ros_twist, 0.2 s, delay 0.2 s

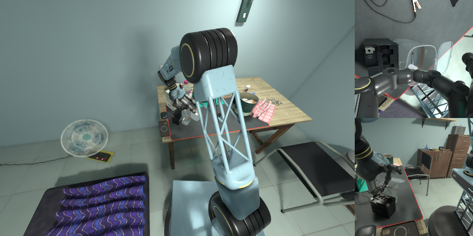R 656 179 887, -19 -43 -88, -37 -80 47, 0, tips 0 -12 158, 30 94 176, 0 7 160, -30 95 176. Base. Head 2 48. Camera 19 206 1496, 67 2 -74, 3 -100 0

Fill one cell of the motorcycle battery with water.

twist: {linear: {x: 0.009, y: 0.014, z: -0.001}, angular: {x: 0.04, y: 0.00, z: 0.00}}
gripper: {position: 0.000}
thumb: {thumb_x: 0.000, thumb_y: 0.000, thumb_z: 0.000}
index: {index_x: 0.000, index_y: 0.000, index_z: 0.000}
middle: {middle_x: 0.000, middle_y: 0.000, middle_z: 0.000}
ring: {ring_x: 0.000, ring_y: 0.000, ring_z: 0.000}
cmd_vel: {linear: {x: 0.000, y: 0.000}, angular: {z: 0.00}}
head: {pan: 0.00, tilt: 0.00}
